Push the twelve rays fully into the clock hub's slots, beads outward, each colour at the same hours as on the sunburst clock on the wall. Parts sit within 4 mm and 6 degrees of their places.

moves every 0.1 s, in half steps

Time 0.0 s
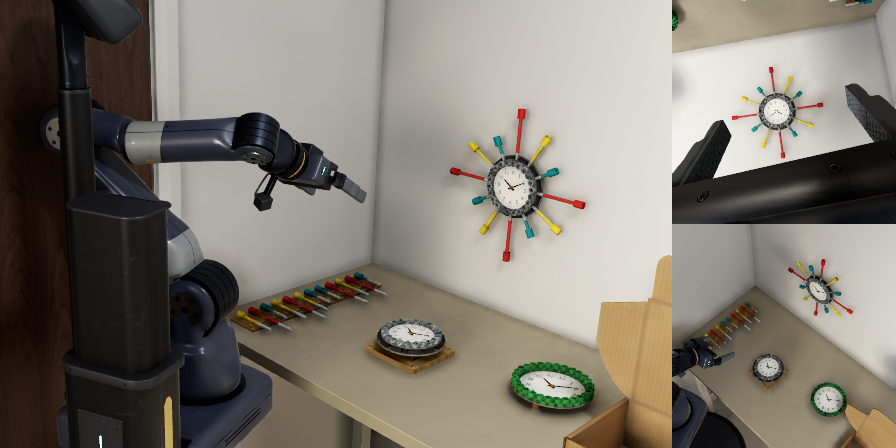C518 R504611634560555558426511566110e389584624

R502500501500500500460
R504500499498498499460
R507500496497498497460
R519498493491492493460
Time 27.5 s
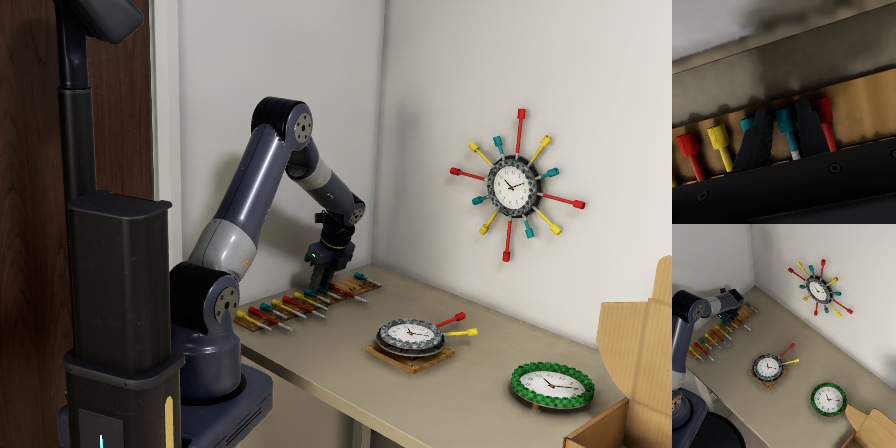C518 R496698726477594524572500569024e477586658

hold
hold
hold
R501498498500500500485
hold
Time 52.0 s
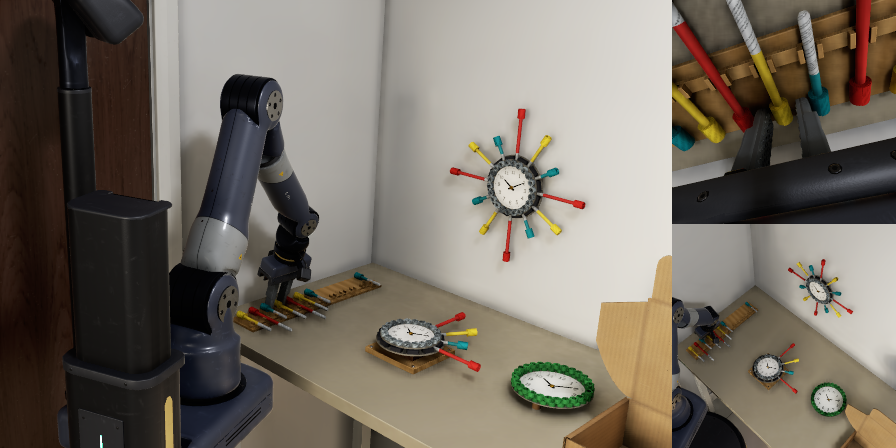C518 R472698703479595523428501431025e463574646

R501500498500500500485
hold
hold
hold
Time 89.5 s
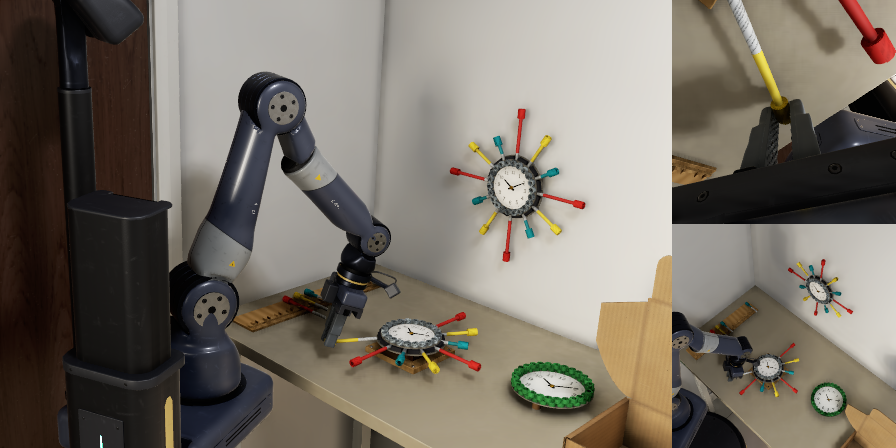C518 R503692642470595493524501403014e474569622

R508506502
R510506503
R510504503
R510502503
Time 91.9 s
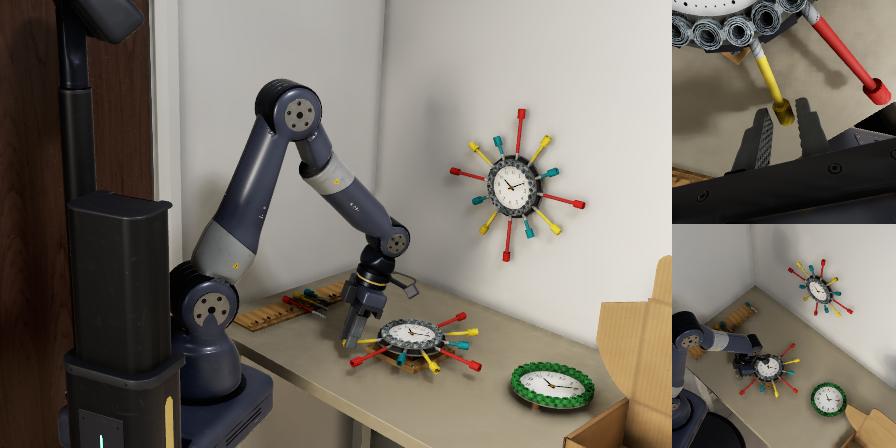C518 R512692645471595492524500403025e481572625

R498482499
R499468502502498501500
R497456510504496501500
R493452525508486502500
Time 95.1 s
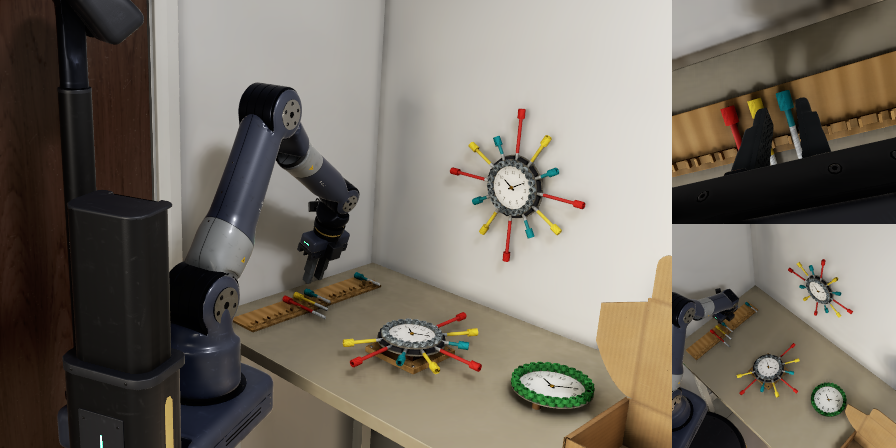C518 R493688718478594524572499569025e472578649

R490534507
R489542509
R492534508
R495524505
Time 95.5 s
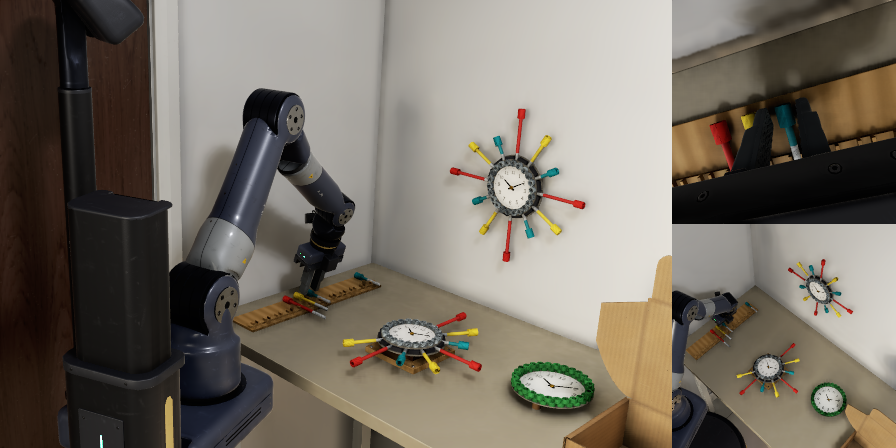C518 R491696720478594524572500569025e473581654

R495514503
R498506501
hold
hold
R501498498500500500485
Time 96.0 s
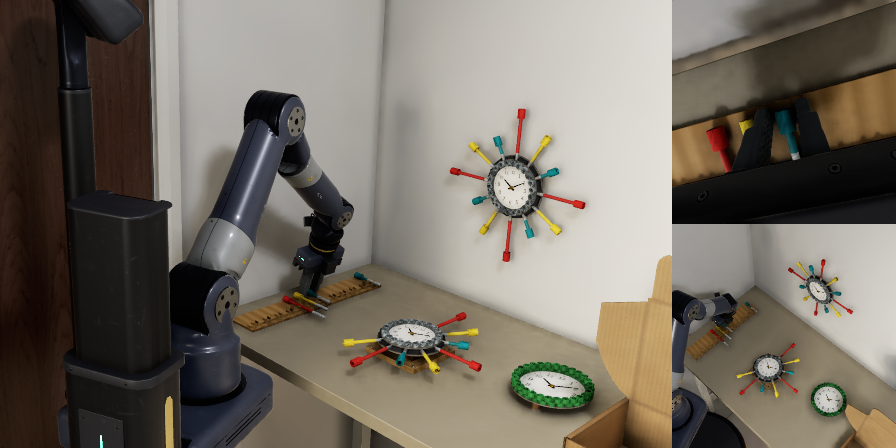C518 R490698721478594524572499569025e473582655

hold
hold
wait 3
R501498498500500500495
R501490498
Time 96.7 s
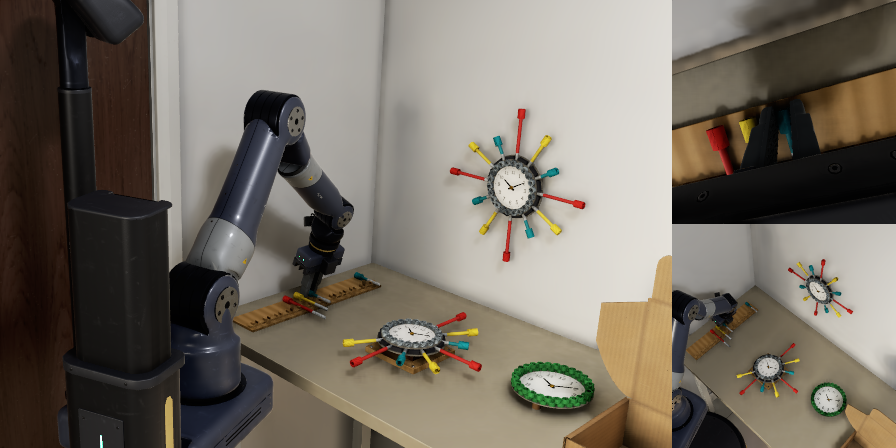C518 R490698721478594524572500569014e473582655

R501476498
R500456494500498500500
R501440488
R508438471500492500500
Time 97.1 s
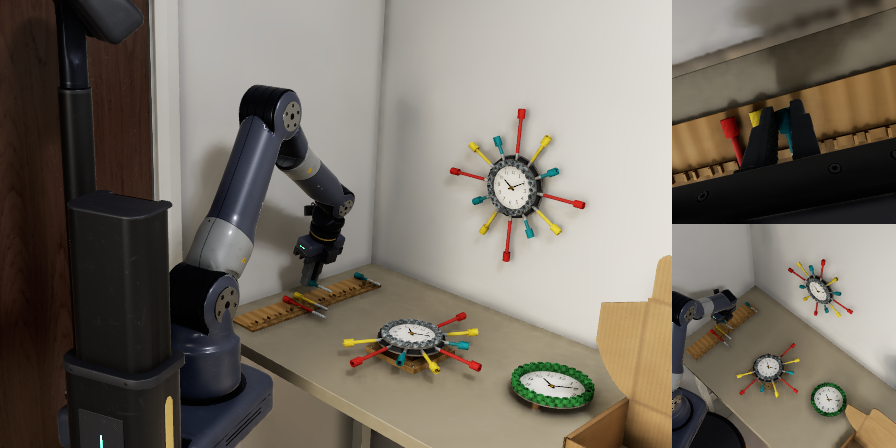C518 R491689720477594524572500569014e471578651

R514448450500486500500
R518468426500478500500
R522486406500470500500
R527496395500464500500
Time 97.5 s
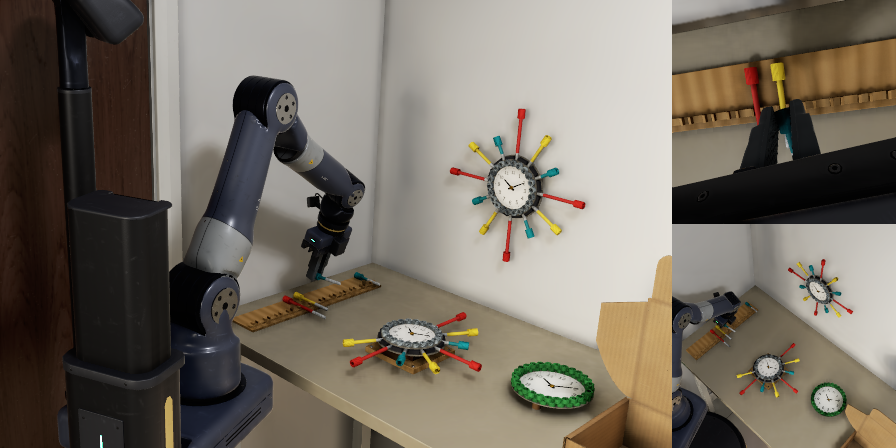C518 R494682705474594521560499580014e470573641

R528498392499462502500
R529500390498462501500
R528500392498466499500
R527502395498474499500
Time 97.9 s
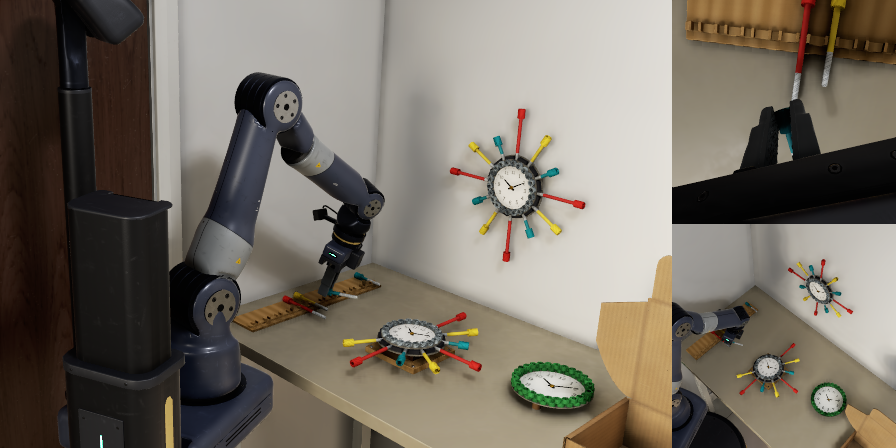C518 R501682682469594513536499593014e472571632

R524508405500482500500
R522520427500490500500
R521528448
R519532468498498499500
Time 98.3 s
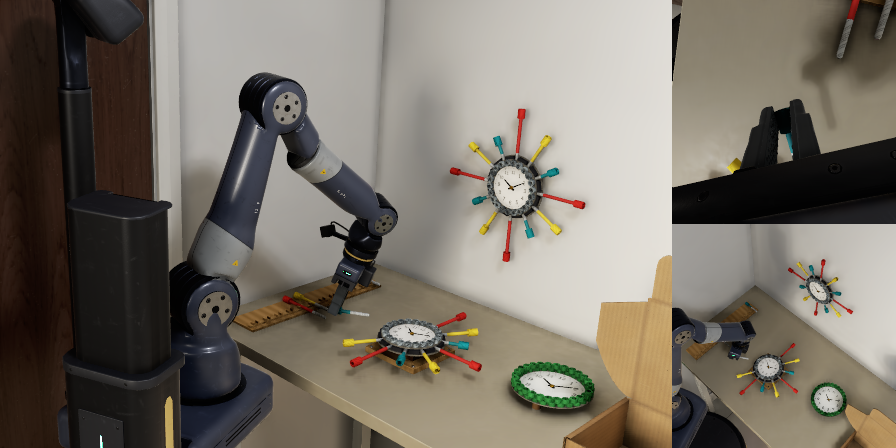C518 R506685665468594510528499596014e475570627

R517532484
R512524495
R506512500
hold
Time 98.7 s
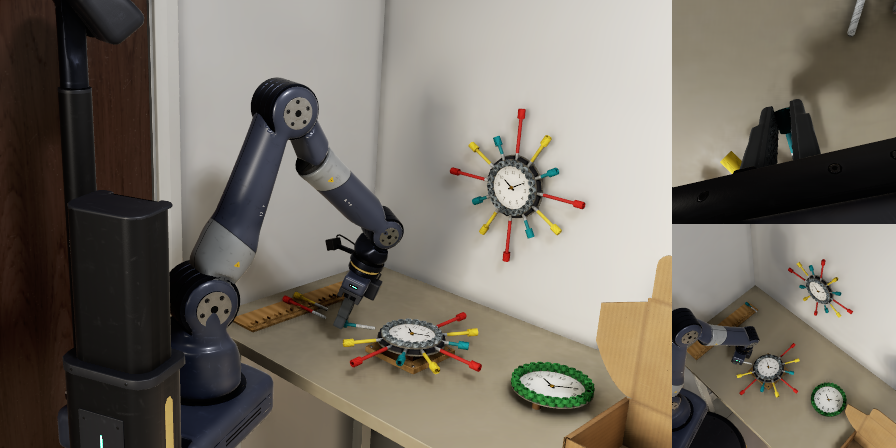C518 R509691663469594509528500596014e479572628

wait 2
R501500498
hold
R502502499
R505504497
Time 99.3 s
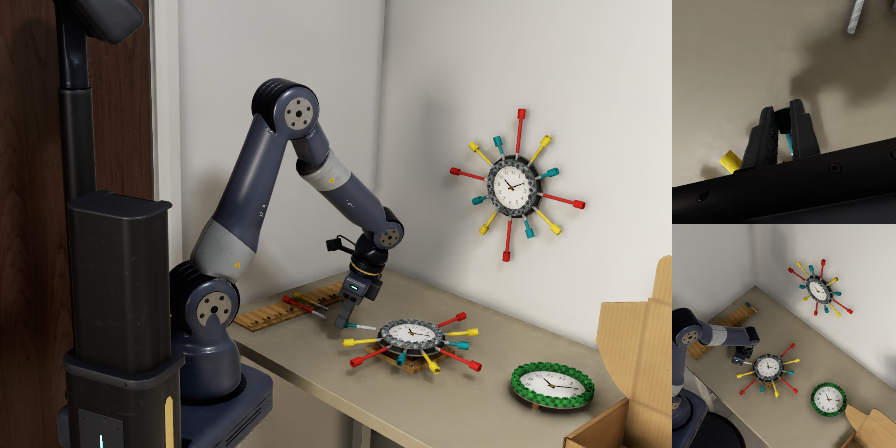C518 R509691663469594509528500596014e479572628

R507506498
R509506496
R509504496
R509504496
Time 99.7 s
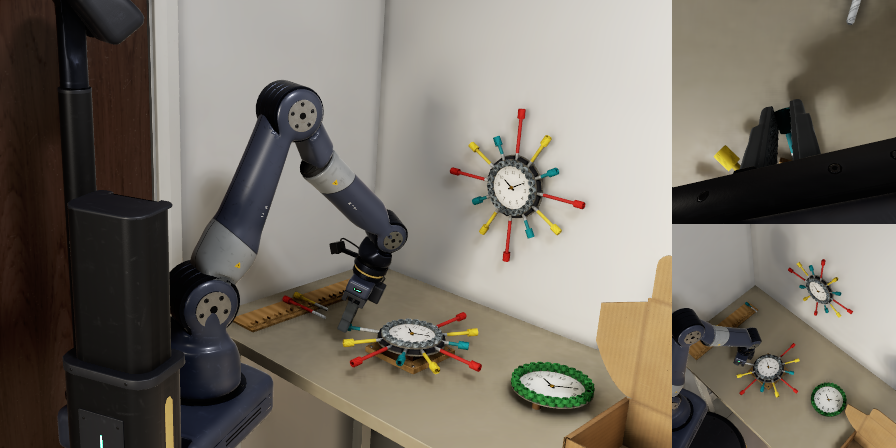C518 R511692663469594509528500596014e481573629

R509504496
R509502496
R509500496
R512500495
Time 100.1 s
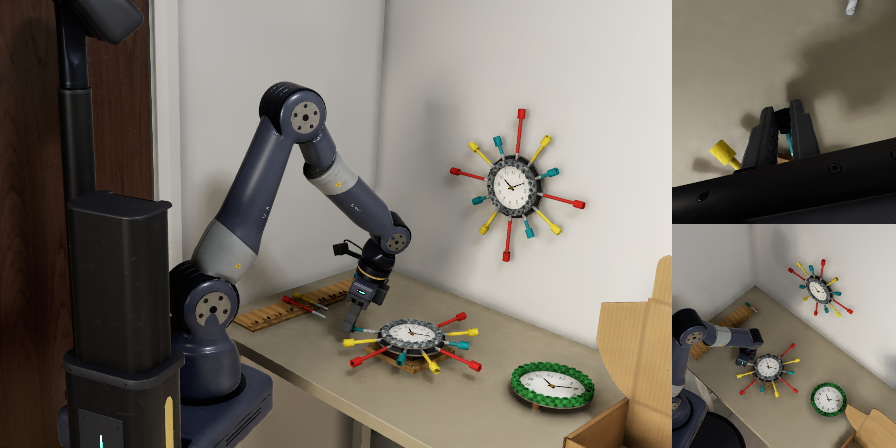C518 R512693662468594509527500596014e483574629

R514500496
R516498496
R516498494
R516498494
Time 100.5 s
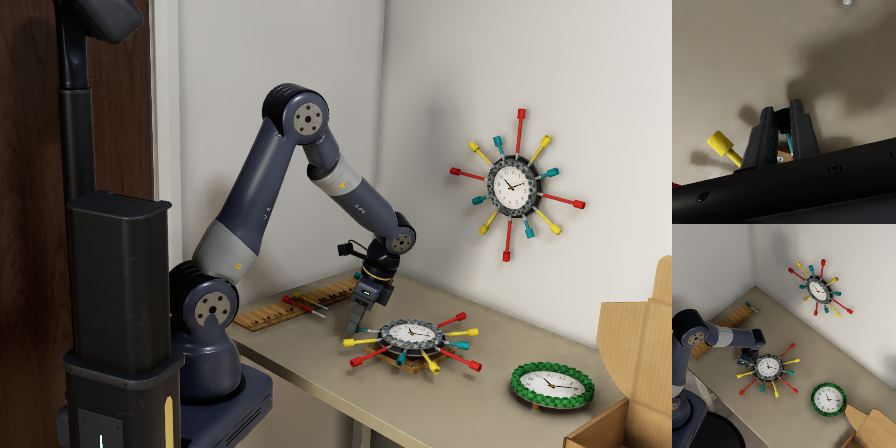C518 R515693661468594510527500596014e484575629

R516498494
R516498494
R514498496
R514498496
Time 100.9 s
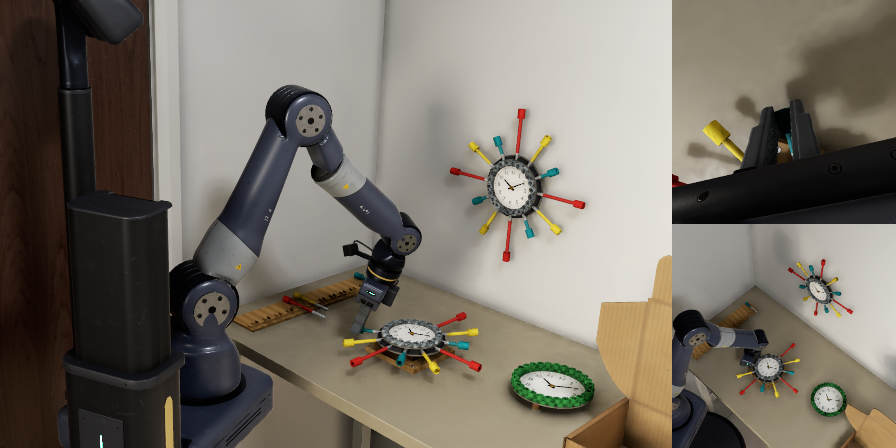C518 R517693661468594510527500596014e485575628

R514500496
R512500495
R509498496
hold
hold
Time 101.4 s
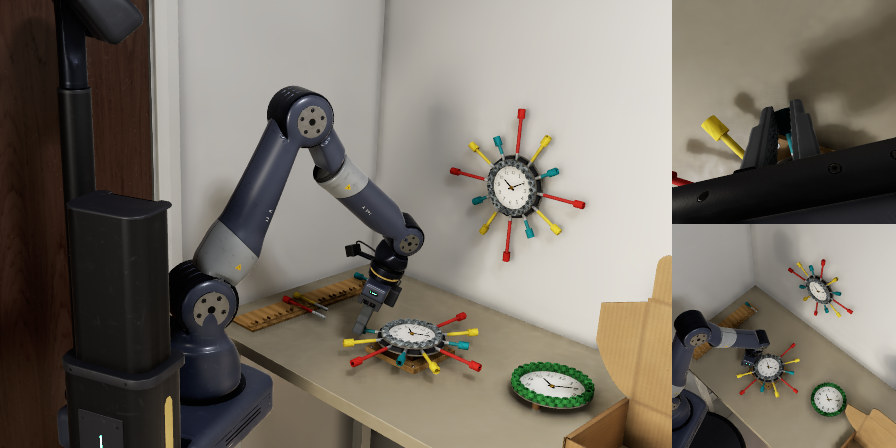C518 R518693660468594510527500596014e486576628

R507498498499500498510
hold
R502498499
R496498499
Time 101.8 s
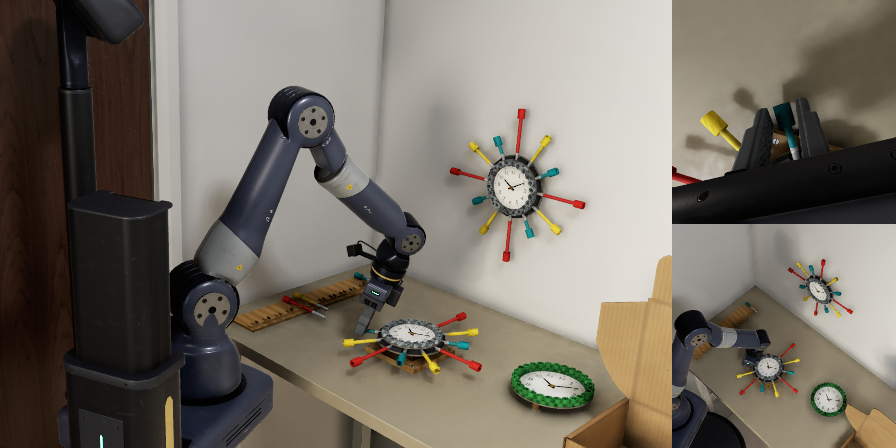C518 R519692660468594509527500596024e486576628

R496492501
R498482501
R497468503
R492456506500502500500
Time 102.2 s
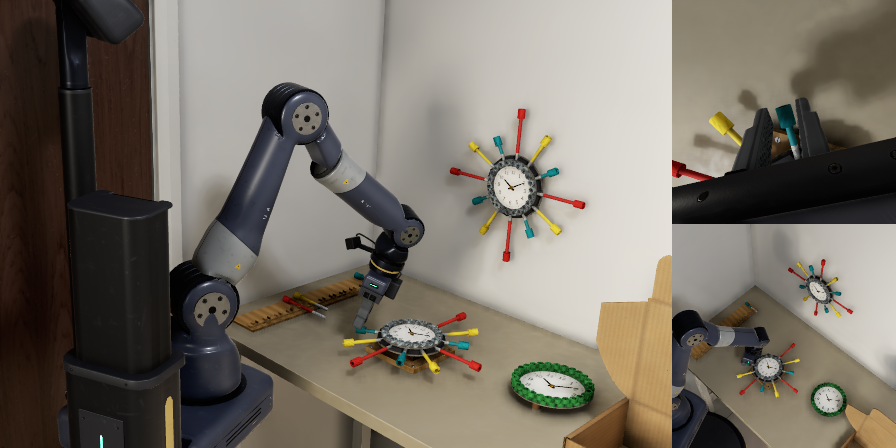C518 R518687661469595509528500596024e484574627

R481454522501508498500
R466460540500512500500
R450476561500518500500
R438490574500524500500
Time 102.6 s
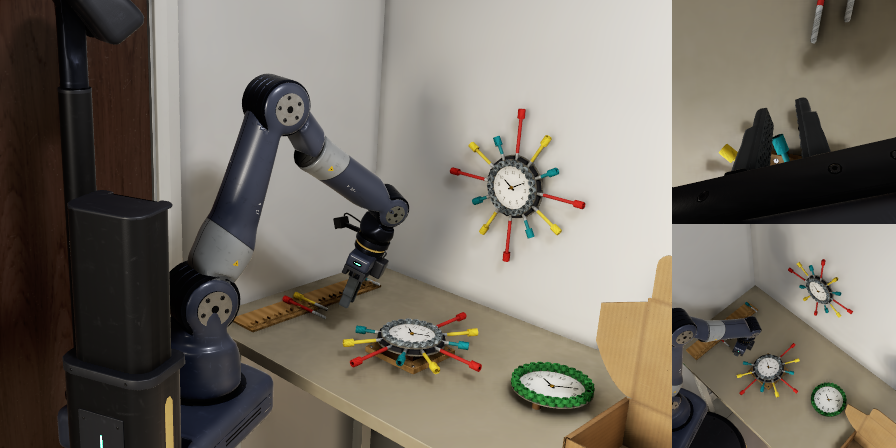C518 R510680671471595512538500592024e475571627

R431498585500530500500
R428502586500532500500
R427506590502532499500
R428510588502532499500
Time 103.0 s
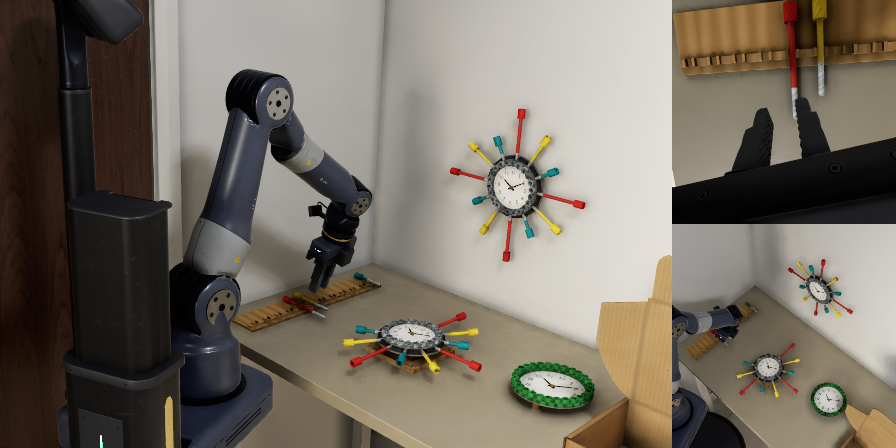C518 R494681690475595519558499581024e468569631

R431518583500530500500
R437526576500526500500
R452526559502518501500
R468524539502512501500
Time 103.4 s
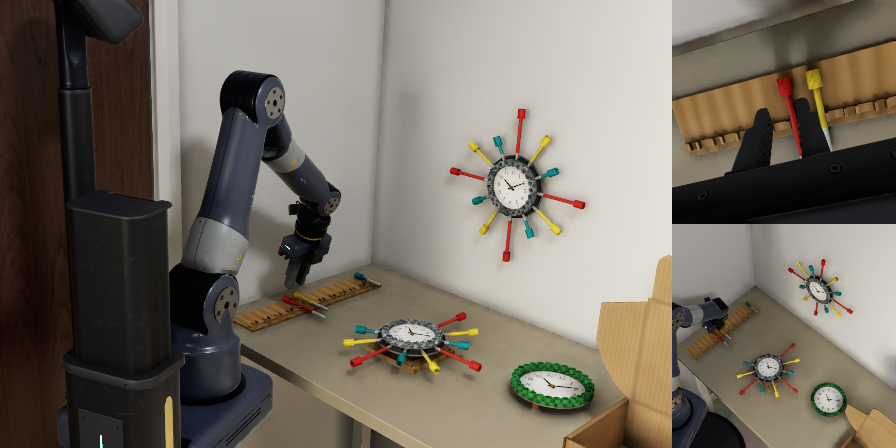C518 R482686705478595523571500570024e464571639

R486516521
R493508509
hold
hold
hold
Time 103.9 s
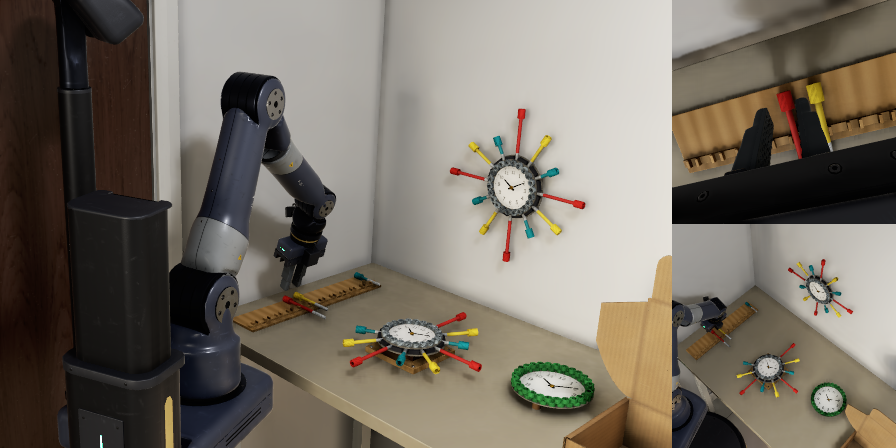C518 R481688707478595523572499569024e464572642

R497516503
R494534507
R492540508
R492534508
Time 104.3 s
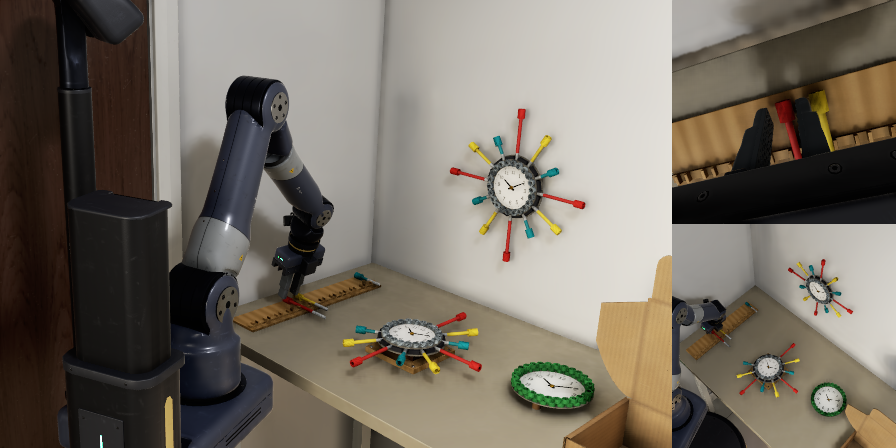C518 R479695708478595523572500569024e466574646

R495526505
R497516503
hold
hold
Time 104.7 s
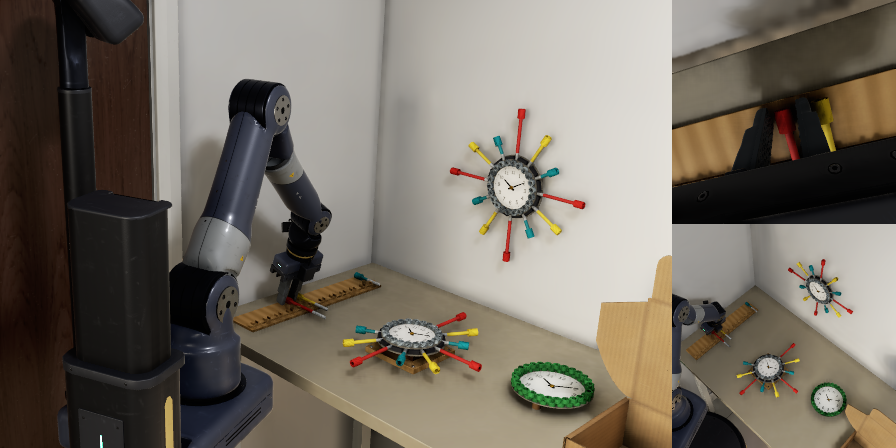C518 R479698709478595523572499569024e467576649

hold
R501500498500500500485
hold
hold
hold
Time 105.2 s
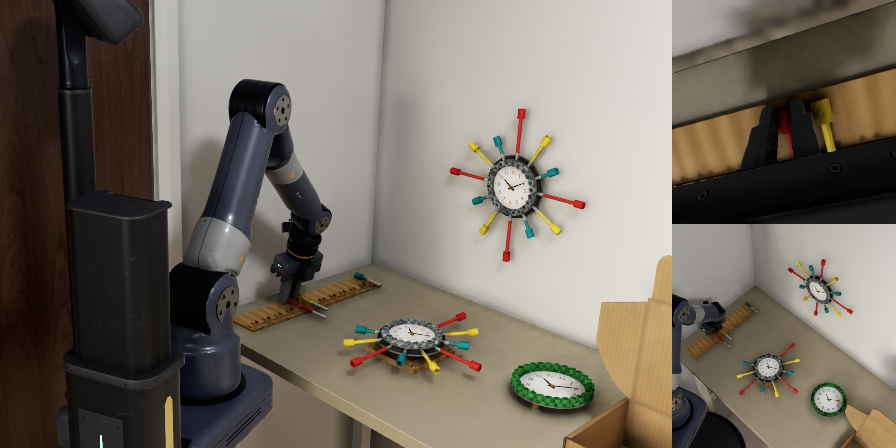C518 R479698709478595523572499569014e467576649

hold
hold
R499492498
R499484498
R502466499
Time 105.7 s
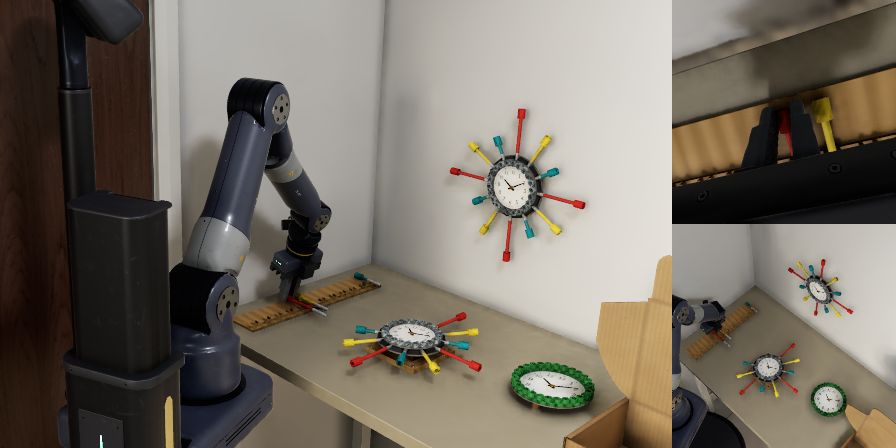C518 R478696709478595523572500569014e466576648

R505446497
R518440488
R533444478
R553458467
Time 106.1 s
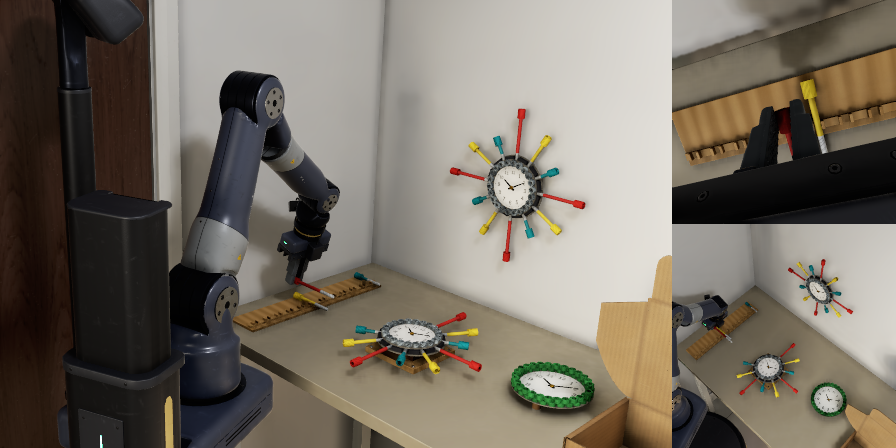C518 R484684706478595524572499569014e464571640

R570478457
R582494452
R582502450
R570512457
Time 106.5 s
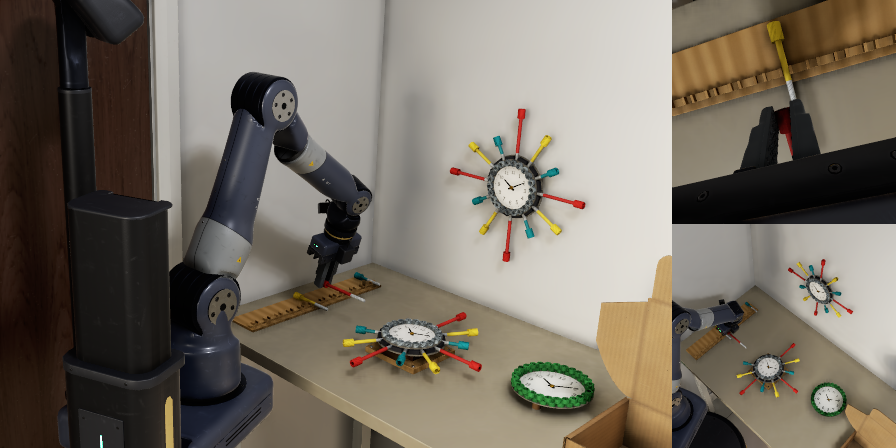C518 R501682696478595524572499569014e470571636

R556524464
R539532471
R527534478
R514528487
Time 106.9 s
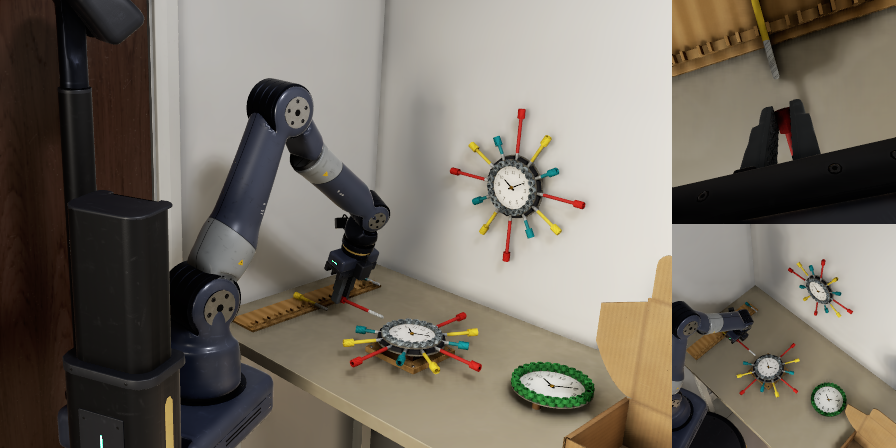C518 R509689690478595523572499569014e477574636

R506516493
R503506497
hold
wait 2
R501500498
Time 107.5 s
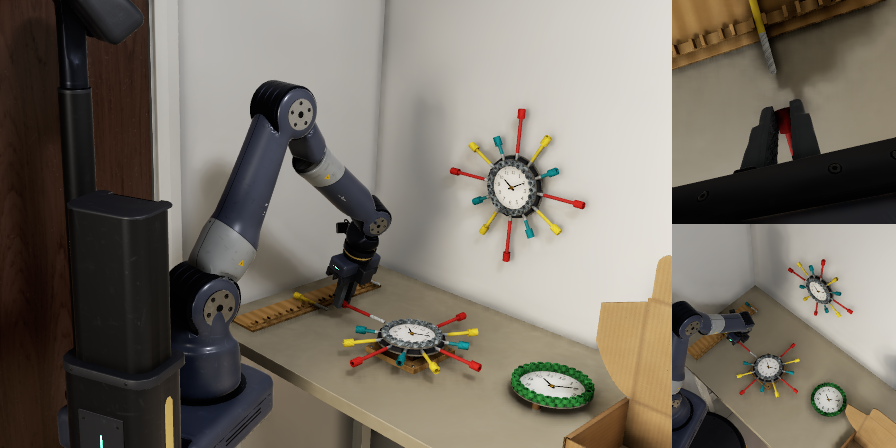C518 R509691690478595523572499569014e478575637

R502502494
R504504493
R504504493
R506506493
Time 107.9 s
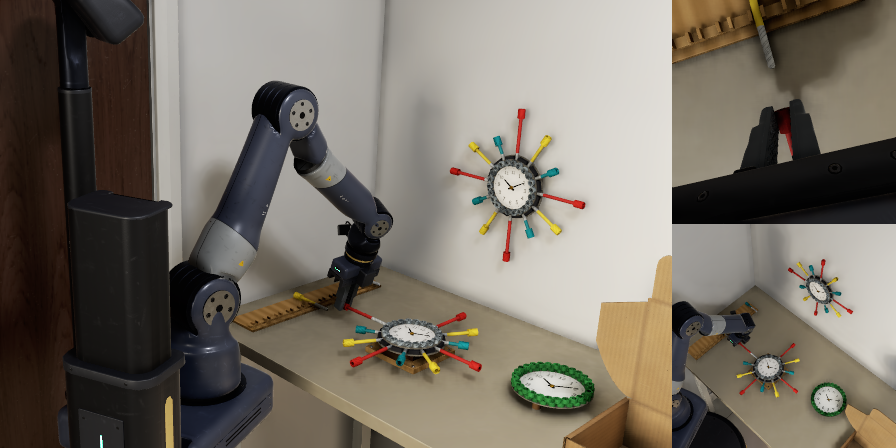C518 R510692689478595523572499569014e479575637

R506506493
R507504491
R507502491
R507500491
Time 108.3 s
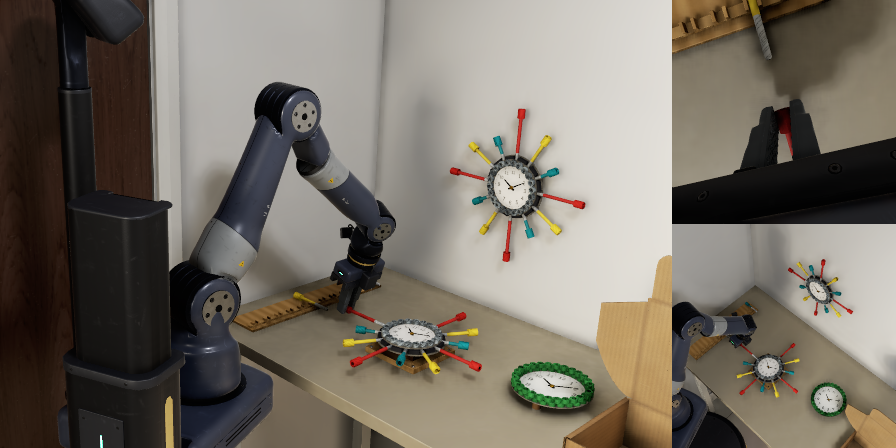C518 R512693687478595523572499569014e480575637

R507500490
R510500488
R510498488
R510498488
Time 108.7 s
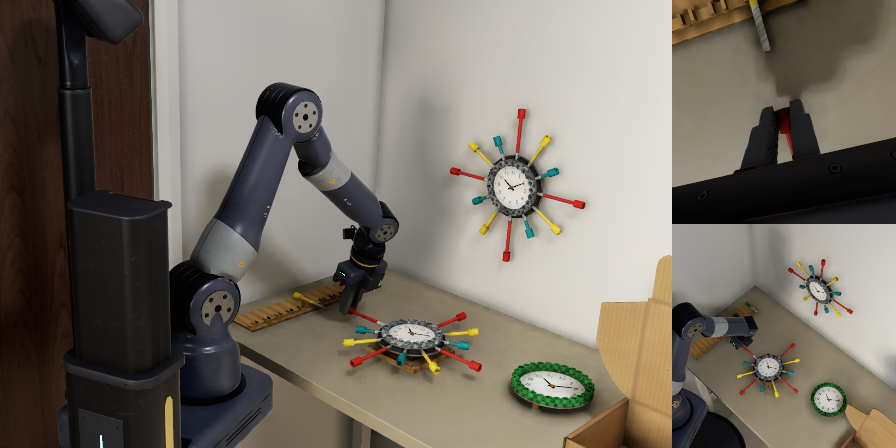C518 R513693686478595524572499569014e481576636

R511498489
R511498489
R511498489
R512498487
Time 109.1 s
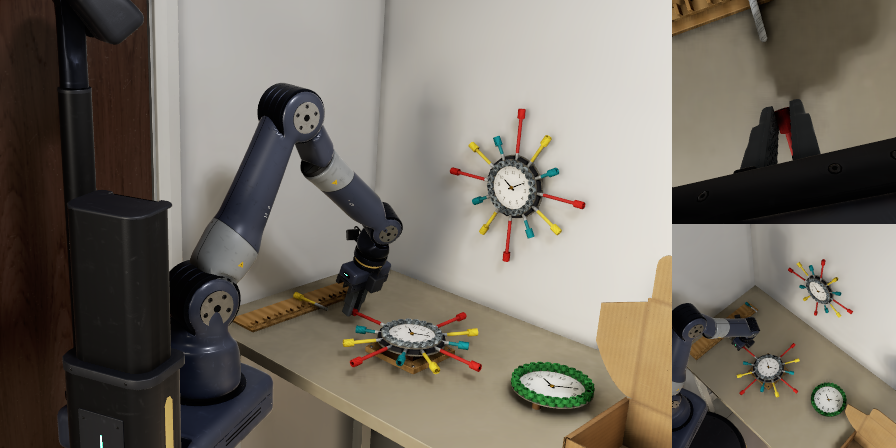C518 R515693684478595524572499569014e482576635

R512498487
R510498488
R508498492
R506498493
hold
